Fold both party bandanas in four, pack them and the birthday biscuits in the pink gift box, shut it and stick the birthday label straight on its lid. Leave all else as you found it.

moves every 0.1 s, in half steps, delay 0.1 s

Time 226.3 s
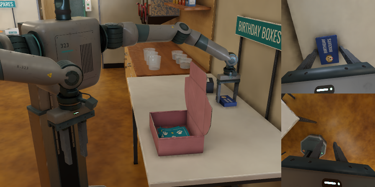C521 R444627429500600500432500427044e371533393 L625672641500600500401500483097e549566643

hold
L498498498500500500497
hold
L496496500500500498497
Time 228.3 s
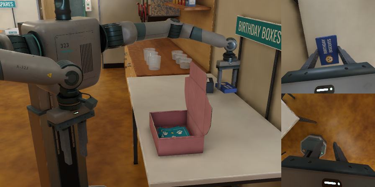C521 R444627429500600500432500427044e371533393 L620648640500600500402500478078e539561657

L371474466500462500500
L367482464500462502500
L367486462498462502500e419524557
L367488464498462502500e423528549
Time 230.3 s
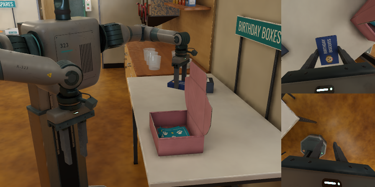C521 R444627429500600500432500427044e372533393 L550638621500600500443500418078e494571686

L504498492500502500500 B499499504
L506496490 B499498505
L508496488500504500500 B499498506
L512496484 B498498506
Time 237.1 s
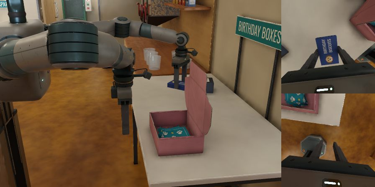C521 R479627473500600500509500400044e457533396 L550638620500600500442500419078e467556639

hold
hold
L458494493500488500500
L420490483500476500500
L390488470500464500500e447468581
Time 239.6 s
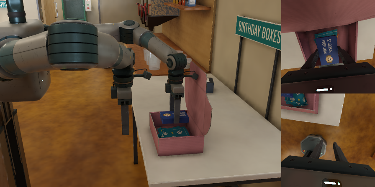C521 R479627473500600500509500400044e457533396 L532649535500600501510501401078e479558598

L498586504
L498568502e498546482
L498552502e500536480
L498530500
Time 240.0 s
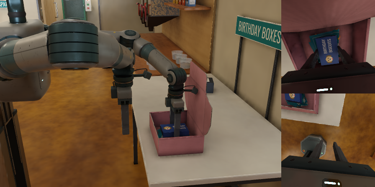C521 R479627473500600500509500400044e457533396 L532665535500600500510500401078e479569596

L496512502500500500516
hold
hold
hold
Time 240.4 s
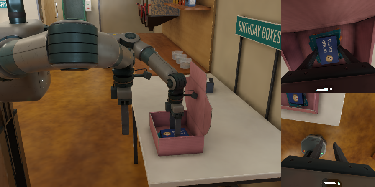C521 R479627473500600500509500400044e457533396 L532669535500600500510500401094e479571595

hold
hold
hold
hold
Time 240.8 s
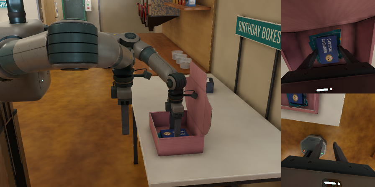C521 R479627473500600500509500400044e457533396 L532669535500600500510500401094e479571595

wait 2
L496498504
hold
L496498506
hold
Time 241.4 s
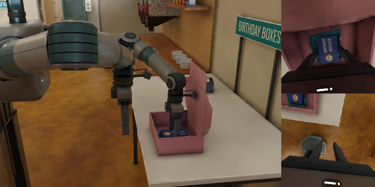C521 R479627473500600500509500400044e457533396 L532669535500600500510500401094e479571595

hold
hold
R518488510502482498500 L494452500
R540480517502464498500 L490406500
R556472523504452496500 L488368500e502416524
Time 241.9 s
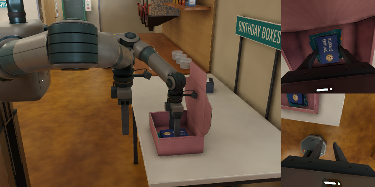C521 R480627473500600500511500401044e457533396 L532668535500600500510500401094e479570596

R560472523504448496500 L484368506498504498495e498414530
R560470523504448496500 L486378522492516492500
R560470523504448496500 L489394540486530484493
R560470525504448496500 L491420556480544478500
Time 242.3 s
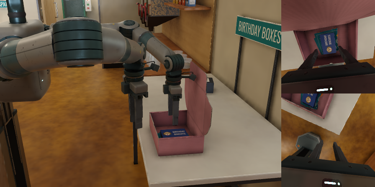C521 R490623477501600503541502409044e460532399 L530646536502600499508499400089e479555603

R560472527504448496500e520496524 L491442566478552474495
R558472525504446496500e522496528 L491456568476554472500
R560472523504446494500e522496530 L491460568476554470494
R558472521504448494500 L491460566476554470500
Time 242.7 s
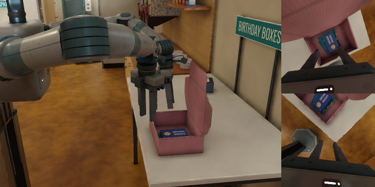C521 R501618481501600506567503426044e463531403 L529634546514598484478487403078e472549627

R558472521504448494500 L489460564476556470494
R558470523504448496500 L489460566478556470500e432530611
R560470523504448496500 L489460566476556470494e428536605
R562470525504448496500 L487460566476554470500
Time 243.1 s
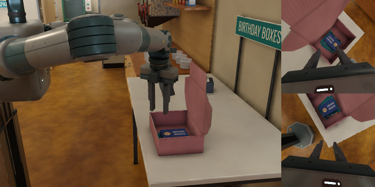C521 R512613485502600509587503451044e466531407 L528627558523590464445481419066e461553649

R566472523504448496500 L487458566476554470494
R570474523504448496500 L485462566476556470500
R578474523504450496500 L489458566476556470495
R582476521504456494500 L495458570476556470500
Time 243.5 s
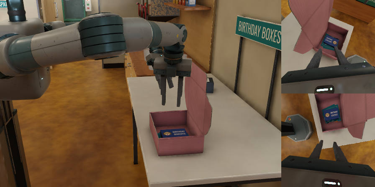C521 R525608490499599512599502485044e473533416 L525619571522578441416484448049e445563668

R582480521502464496500 L505458570478556470496
R584486515502472496500 L525462570480550472500
R584488513502480496500e537512577 L545468563482542476500
R584494511 L569478551488528484500e551520451
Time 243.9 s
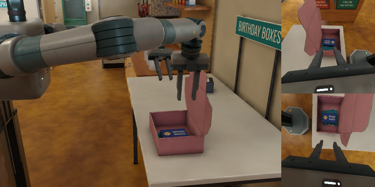C521 R540605493498599514600501507044e479535427 L528613584513566426402495479045e442570669

R584494509500494498500 L587486539492518490500e573506429
R582494509 L598490529e587492411
R578496507 L598496523e589492399
R554500505 L570498513e567492419
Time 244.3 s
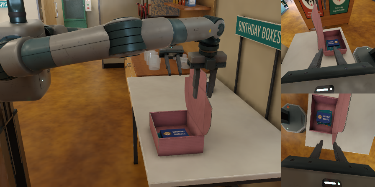C521 R554604495498599514599501511044e484537438 L541610591508561421401499490045e451571661

L534500505
R504498498
hold
hold
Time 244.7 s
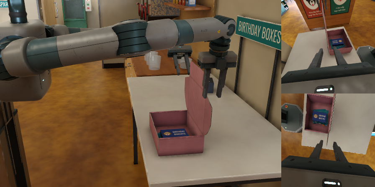C521 R561604496498599514599501511044e486538446 L550611593508561421401500490045e459570652

hold
hold
L500498496
R498500496 L500498494
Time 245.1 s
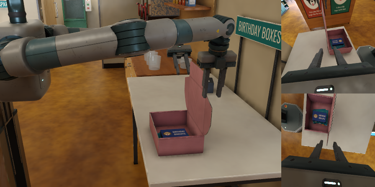C521 R561604496498599514599500511044e486538446 L550611593508561421401500490045e459570652

L498498494
hold
hold
hold
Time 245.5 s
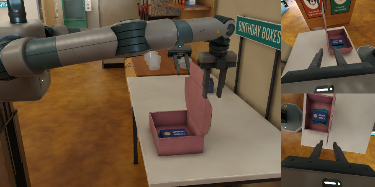C521 R561604495498599514599500511044e486539446 L550611592508561421401500490045e459570652

R494518504 L500518472
R494534506500500500497 L503538446500500500497
R494548508 L503552428
R496548506500500500497 L505552428500500500497
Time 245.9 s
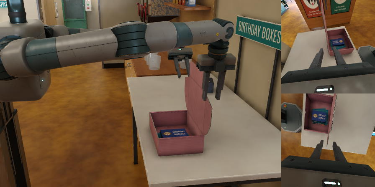C521 R561608496498599514599500511041e486540446 L551615587508561421401500490042e460572650

R496546506 L505548436
R494540506500500498497 L503544440500500500497e515520464
R496526502 L501530458e516512470
R496514500500500498497 L500514476500498500497e512506480
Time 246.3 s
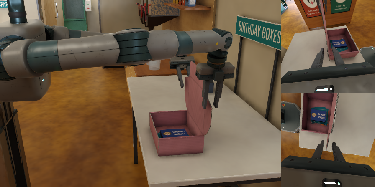C521 R561616497498599514599500511035e487545446 L552624576508561421401500490036e462577645

R496506500500500500500 L498504490
R496502500500500500497 L496502494500500500497
hold
R496498500500500500497 L498498498500500498497
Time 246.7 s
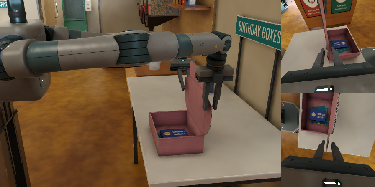C521 R561618498499599513599500511029e487546445 L552625574508561421401499489030e463578644

hold
R496498498502500500497 L498498500502500500497
L496498500
R496498498500500500497 L496498498500500500497
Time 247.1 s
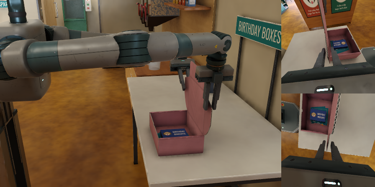C521 R561618497499599514599500511023e487546445 L552625574508561422401500489024e463578644

hold
R498496500500500500497 L496498500500500500497
hold
R498498500500500500497 L498496500500500500497
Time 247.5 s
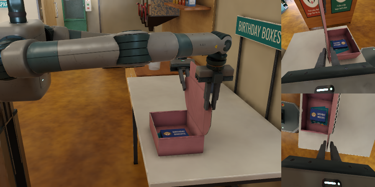C521 R561618497498599514599500511017e487546445 L552625574508561422401500489018e463578644

hold
R496498498500500500497 L498498498500500500497
hold
R496498498500500500497 L496498498500500500497
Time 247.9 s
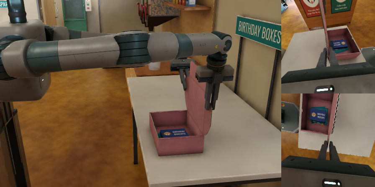C521 R561618497498599514599500511011e487546446 L553625574508561421401500489012e463578644

R496498500
R494498500500508500497 L496498500500490498497
R488498500500524500500 L494498500500476498500
R484498500500538498500e496490484 L490498498502462500500
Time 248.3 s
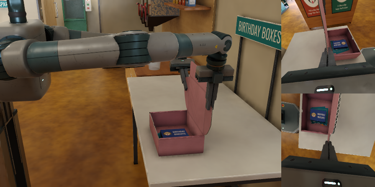C521 R561618497498599514600500508002e487546445 L553625574511561422401500487002e462578644

R480498500500546498500e494484480 L488498498500454500500
R480498502500548500500 L486498496500452500500
R482498502500548500500 L488498494500452500500
R484498502500548500500 L490498494500454500500e475456538
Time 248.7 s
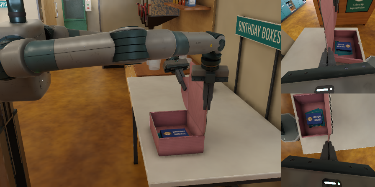C521 R558618498503599514598500482002e485543440 L551625573531561428408500461003e453577657

R482498504500548500500 L490498494500454500500e486442526
R484498504500546500500 L490498494500456502500e496434514
R484498504500542500500 L490500492500458502500e502448504
R486498504500538500500 L490500492500462502500e502476500
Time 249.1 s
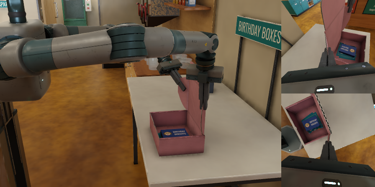C521 R555618499507599512589500455002e484540437 L550625573550561439422500437003e449568664

R486498506500538500500 L490500492502462502500e504502496
R486498506500540502500 L492500492502462502500e504526494
R488498508500542502500 L494500492500458502500
R488498510500544500500 L496500492500456502500
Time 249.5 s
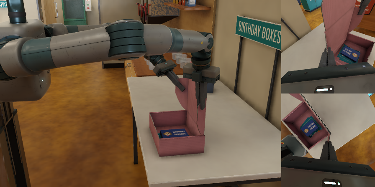C521 R553618500509599511576500435002e483538436 L548625571563561452439500421003e448566665

R488498512500546500500e502488516 L498500492500452502500
R486498512500548500500e502484518 L498500492500452500500
R486498512500548500500e502484520 L498500490500452500500
R486498512502548500500e502486518 L496498490500452500500
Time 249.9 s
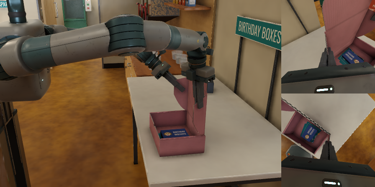C521 R551618502512599507555500417002e483535438 L548625570574561471463500407003e450575661

R486498512502546498500 L494498490500452498500
R484500514502546494500 L492500490500452496500
R480502514502544490500 L490500492500454490500
R476504514504544486500 L484502492500454486500
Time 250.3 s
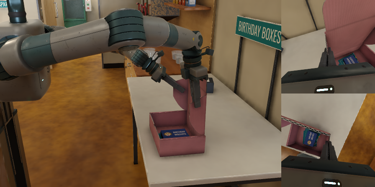C521 R549618504516599504530499405002e483532440 L547625568580559493491500400003e457581652

R468508510506538478500 L478506492500460478500e527546438
R460514505508530468500 L470510492500470470500e513554450
R452522499507518462500 L464514495501482462500
R448526497507510458500e485504456 L458518497503490456500
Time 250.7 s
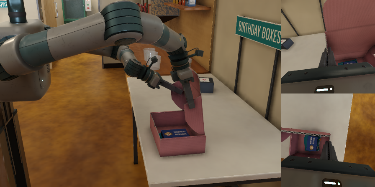C521 R544620506531595502508500400002e481527437 L543627567588547511513499401003e461588642

R448532495505504456500e493534454 L458522499505496454500
R450536495505502454500 L460524499505498454500
R454538495505500454500 L462528499505498454500
R458542497505500454500 L464530499505498454500e474568478
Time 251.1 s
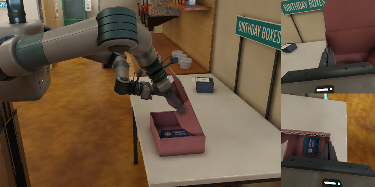C521 R535626505556583505506502400002e478530429 L536630566597521514514498401003e458601639

R466534499505500464500 L470526500503498462500e480554478
R480520500504502478500 L480516500504498476500e490530484
hold
hold
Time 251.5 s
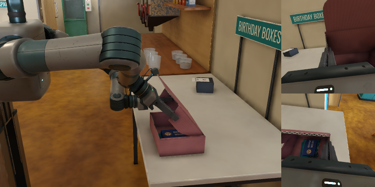C521 R530632504572569507507503400002e480542426 L532634565599500514514497401003e454610637

hold
R498496500
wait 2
R498494502
hold
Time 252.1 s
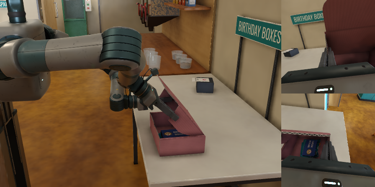C521 R530631505572569507507503400002e480542427 L532634565599501515515497401003e454610636

hold
R496496500
R496496500
hold
R498496500
R498496500500500502516
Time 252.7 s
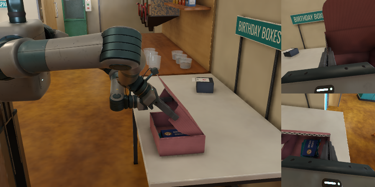C521 R530631505572569507506503400002e480542427 L532634565599501515515497401003e454610636

hold
hold
R498498500500500500500
R496498500
